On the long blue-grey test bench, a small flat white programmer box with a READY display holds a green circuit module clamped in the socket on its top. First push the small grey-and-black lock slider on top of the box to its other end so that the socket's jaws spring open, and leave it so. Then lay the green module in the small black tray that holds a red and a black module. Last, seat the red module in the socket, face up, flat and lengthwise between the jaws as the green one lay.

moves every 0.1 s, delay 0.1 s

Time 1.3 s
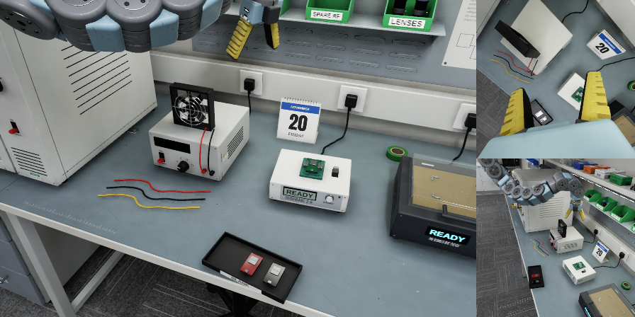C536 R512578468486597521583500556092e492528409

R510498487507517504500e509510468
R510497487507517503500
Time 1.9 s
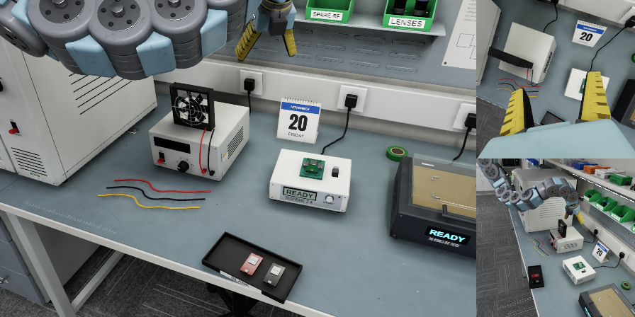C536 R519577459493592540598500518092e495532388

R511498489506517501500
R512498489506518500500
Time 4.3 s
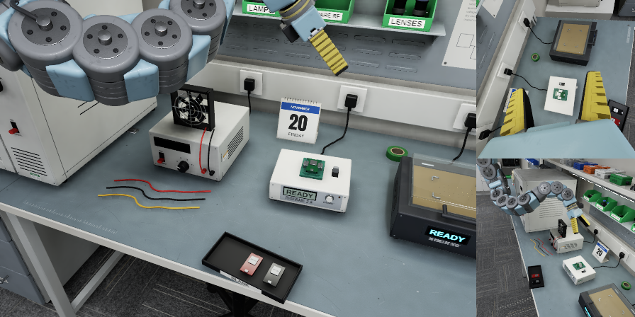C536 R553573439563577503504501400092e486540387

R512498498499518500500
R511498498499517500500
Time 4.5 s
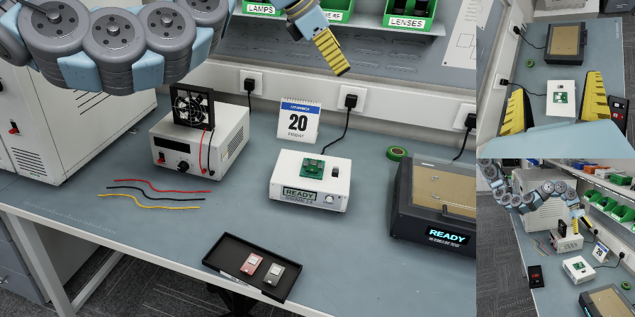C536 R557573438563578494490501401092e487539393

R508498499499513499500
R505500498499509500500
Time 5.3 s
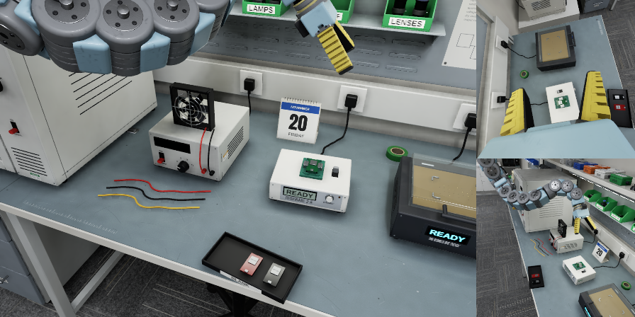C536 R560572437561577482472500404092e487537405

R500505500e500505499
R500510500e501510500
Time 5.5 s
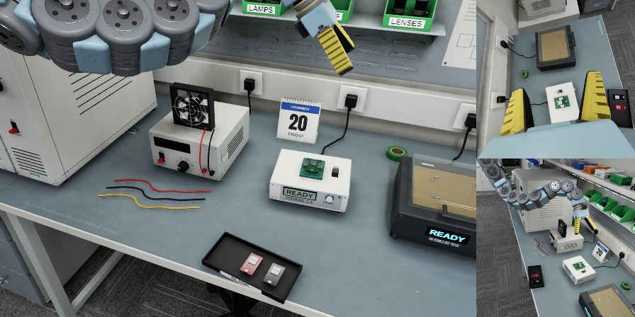C536 R560573437561577482472500404092e487537405

R500515500e501514499
R500518500e500516500
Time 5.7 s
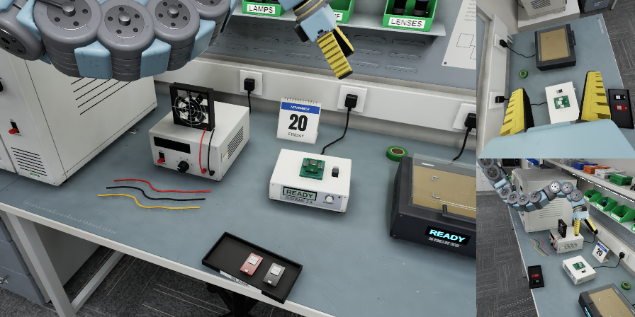C536 R560576437561577482472500404092e487540405

R500519500e499517500
R500521501e499519500
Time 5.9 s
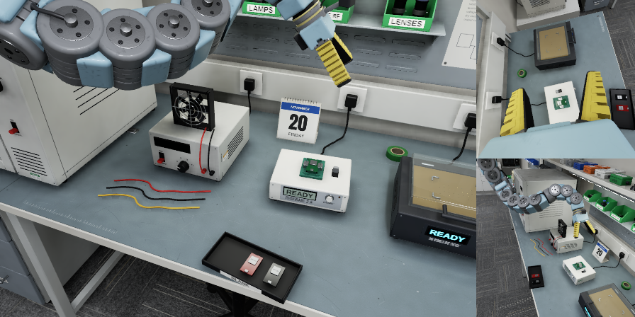C536 R560580437561577482471500404092e487543405

R500521501e500521500
R500520500e500522500
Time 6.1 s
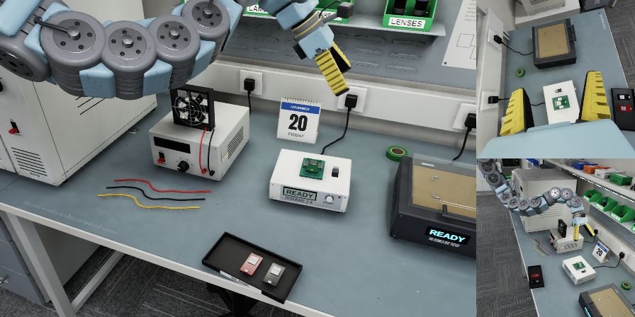C536 R560585437561577482472500404092e487548405

R500521500e500522499
R500519500e500519500
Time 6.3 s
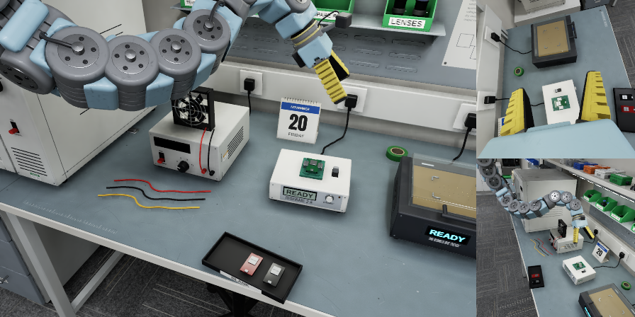C536 R560590437561577482472500404092e487552405

R500515500e500515500
R500515500e501515500
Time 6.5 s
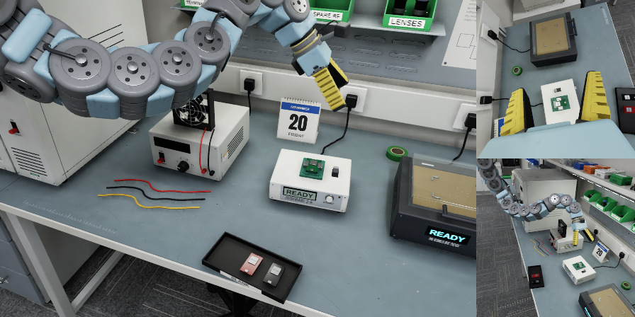C536 R560594437561577482472500404092e487557405

R500519500e500518500
R500521500e500521500
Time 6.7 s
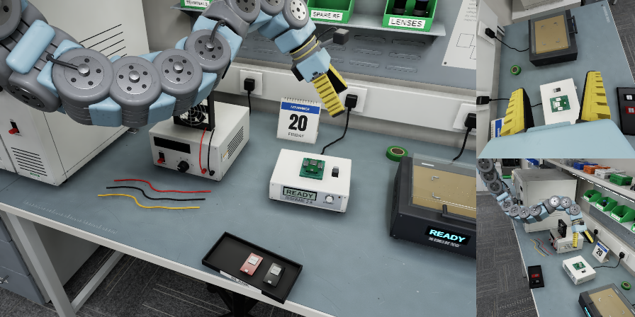C536 R560597437561577482472500404092e487560405

R500521500e500522500
R500521500e500522500
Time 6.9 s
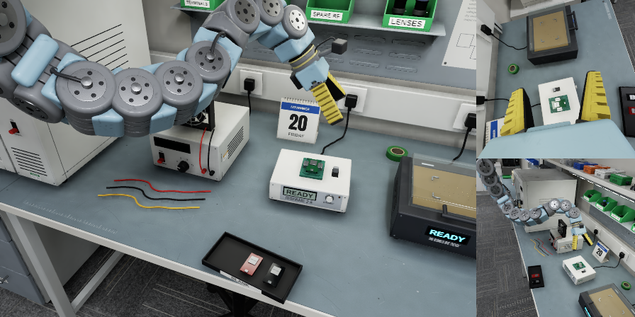C536 R560602437561577482472500404092e487565405

R500521500e500522500
R500522500e500522500
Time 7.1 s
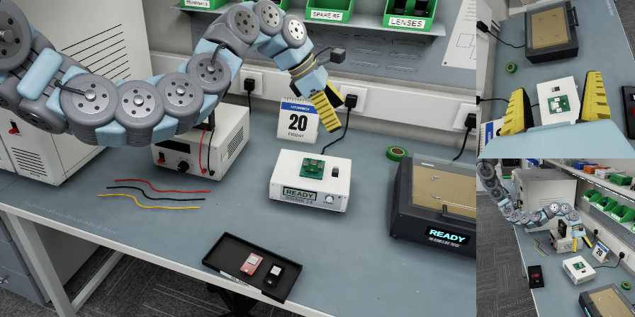C536 R560607437561577482472500404092e487570405

R500519500e500518500
R500515500e501515500
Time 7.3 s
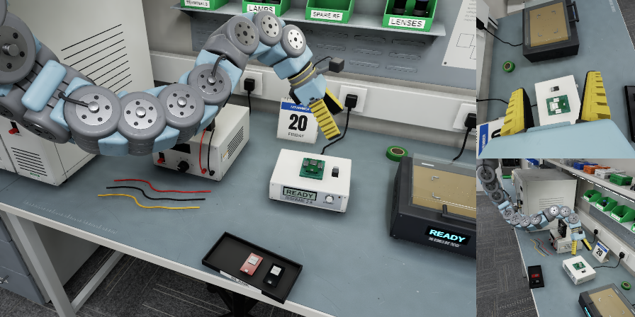C536 R560612437561577482472500404092e487575405

R500516500e500516500
R500519500e500519500
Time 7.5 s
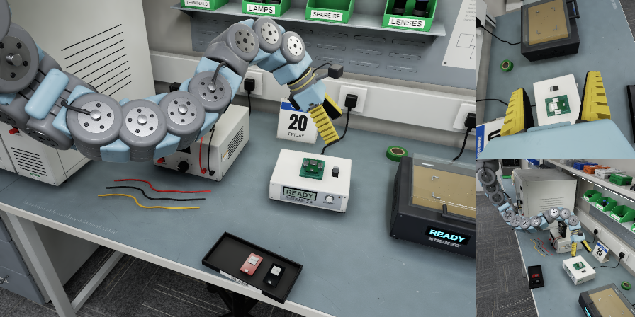C536 R560615437561577482472500404092e487578405

R500521500e500521500
R500522500e500522500
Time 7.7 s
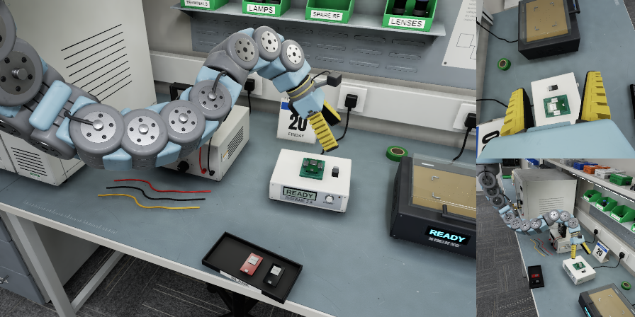C536 R560620437561577482472500404092e487583405

R500522500e500522500
R500519500e500521500
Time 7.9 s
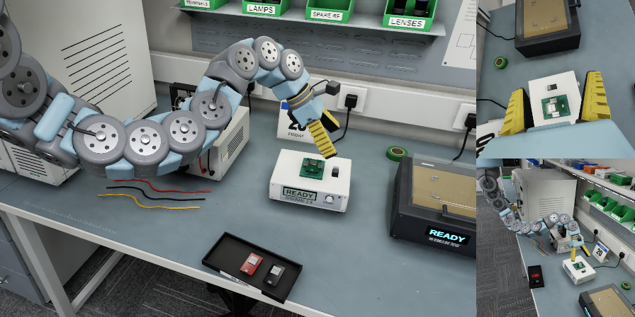C536 R560625437561577482472500404092e487588405

R500514500e501518500
R500510500e501513500
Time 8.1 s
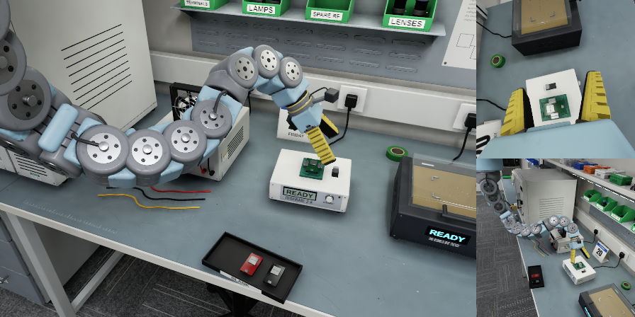C536 R560629437561577482472500404092e487592405

R501505499
R501502499
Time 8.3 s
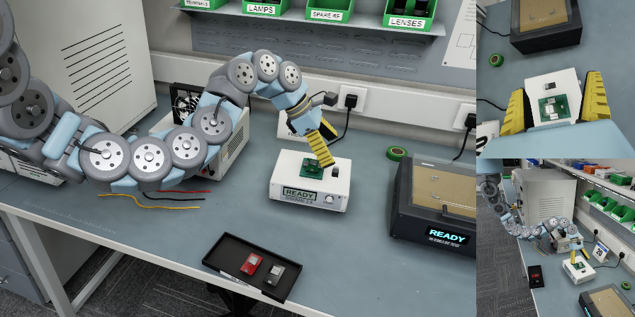C536 R560631437561577482472500404092e487595405

hold
hold
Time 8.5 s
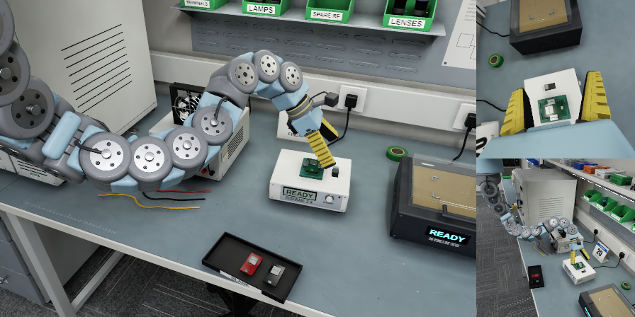C536 R560631437561577482472500404092e487596405

hold
R505509502500500500469
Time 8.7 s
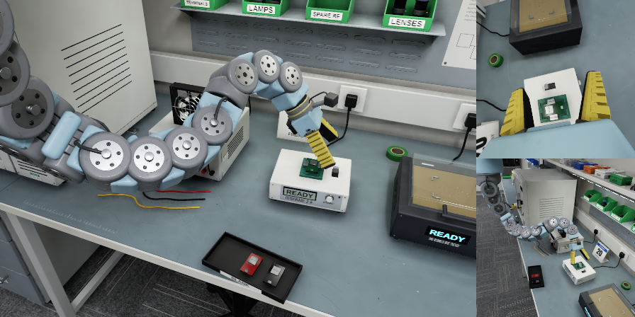C536 R560631437561577482472500404092e487596405

R511517505
R513521507
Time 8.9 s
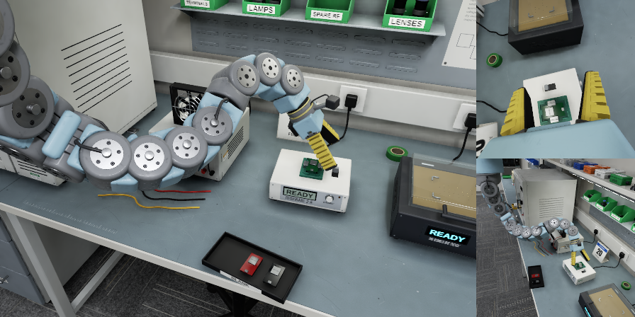C536 R562634437561577482472500404083e487596406

R513524506
R509526503500501499500
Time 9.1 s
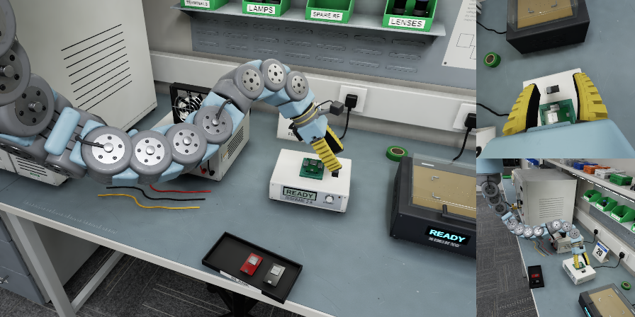C536 R565639439560578482471500404062e487598409

R503524501
R499517496
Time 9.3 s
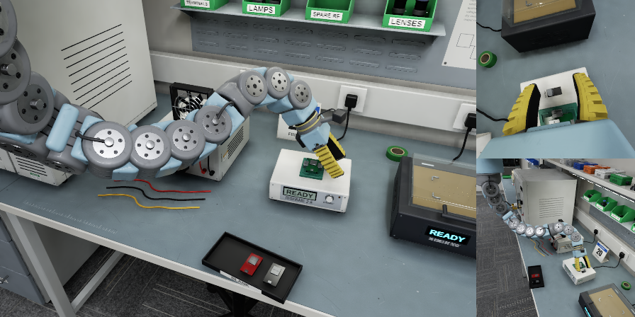C536 R567644440560577481470500405062e486599413

R497510490
R497505487
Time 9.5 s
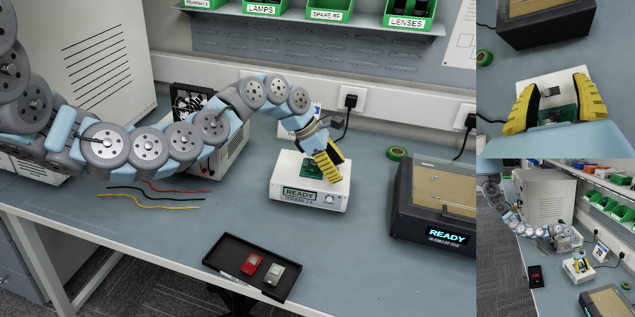C536 R566647438561577481470500405062e486601413

R497502489
R498501493
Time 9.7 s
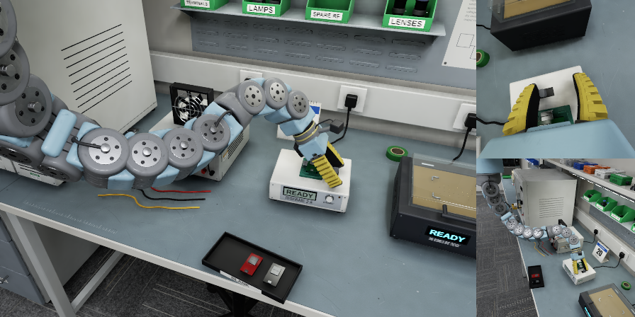C536 R566648436561577481471500404062e486602409

hold
hold
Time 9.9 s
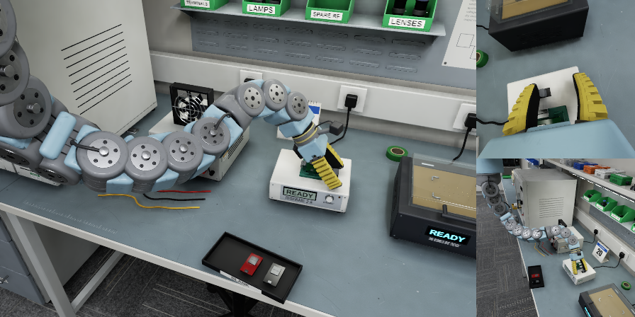C536 R565648435561577481471500404062e486603406

hold
R500492500
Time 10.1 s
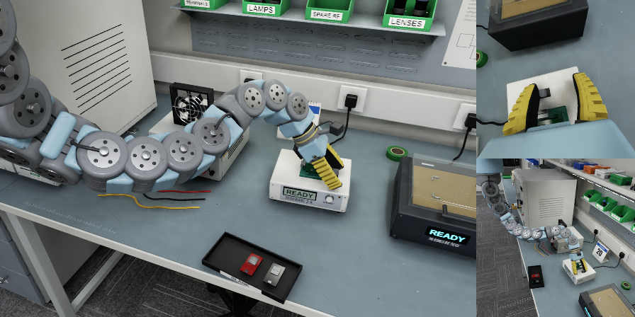C536 R565648435561577481471500404062e486603406

R499484503
R492482511
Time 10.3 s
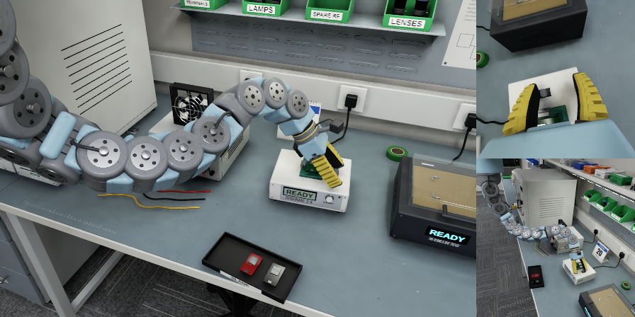C536 R565646435561577481470500404062e486602406

R483485519
R478493522
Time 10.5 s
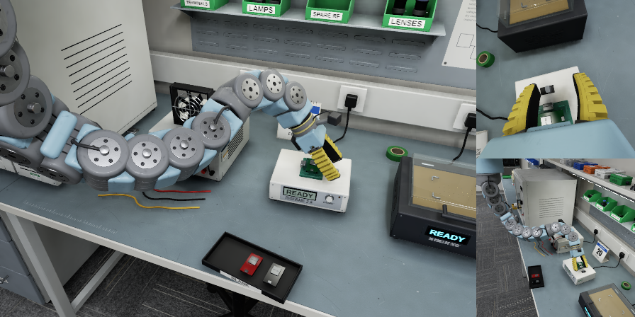C536 R563641438561577481471500404062e486600407

R478500521
R483501517
